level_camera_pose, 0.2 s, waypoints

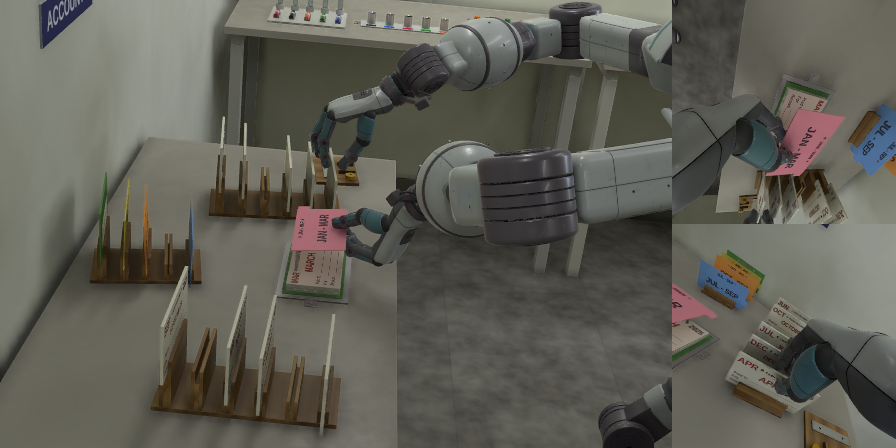R 64 795 2012, -22 98 -2, -97 -22 -6, 14, tips 21 40 153, 34 75 154, 9 75 154. L 78 814 1724, -75 16 64, -14 -99 8, 0, tips 23 -50 153, 33 -65 154, 6 -65 154. Base. Camera 907, 4 42 91, 100 -8 0
R516699753478598498403478494014t500500500i500500500m500500500 L520703681425516564486401508000t500500500i500500500m500500500 B500500500

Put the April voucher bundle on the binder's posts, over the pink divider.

R516702753478598498403478494015t500499500 L519706681425517564485401509000t503464482i495521490m501513493
